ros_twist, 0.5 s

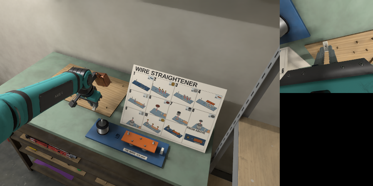R 643 -157 57, 28 -12 -95, 39 92 0, 15. Camera -41 -347 763, 74 -4 -67, 1 -100 7

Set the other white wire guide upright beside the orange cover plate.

twist: {linear: {x: 0.014, y: -0.007, z: -0.007}, angular: {x: -0.25, y: -0.57, z: 0.00}}
gripper: {position: 0.008}
